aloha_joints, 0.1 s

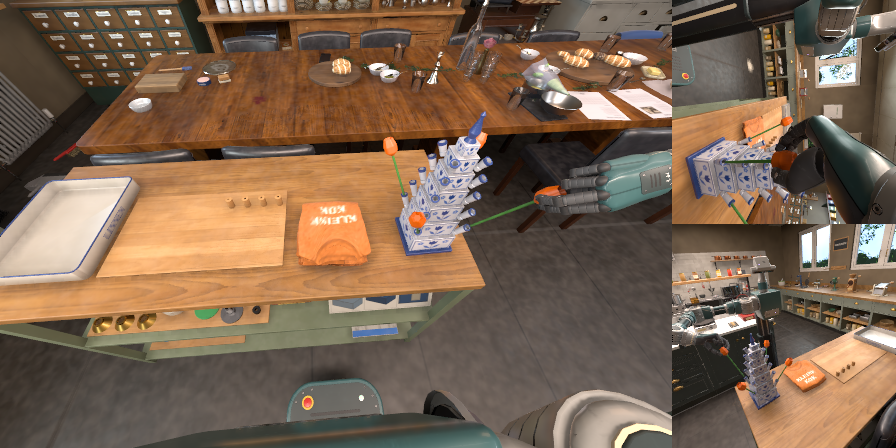R joints 78 96 -78 83 152 -92 -144, 401 -434 300, 56 42 -71, -49 86 13, 23, tips 15 27 124, 24 63 126, 6 67 125, -11 43 55, -22 42 51. Torso joints 770. Base. Camera 124 -12 642, 59 -4 -81, -7 -100 0
[1.357, 1.678, -1.359, 1.448, 2.646, -1.614, -2.512, 0.24, 0.015, 0.027, 0.124, 0.024, 0.063, 0.126, 0.006, 0.067, 0.125, -0.011, 0.043, 0.055, -0.022, 0.042, 0.051, 0.770, 0.000, 0.000, 0.000]

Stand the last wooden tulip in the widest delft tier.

[1.342, 1.669, -1.374, 1.446, 2.649, -1.602, -2.538, 0.08, 0.017, 0.046, 0.119, 0.022, 0.052, 0.122, 0.006, 0.059, 0.122, -0.011, 0.044, 0.055, -0.022, 0.042, 0.051, 0.770, 0.000, 0.000, 0.000]
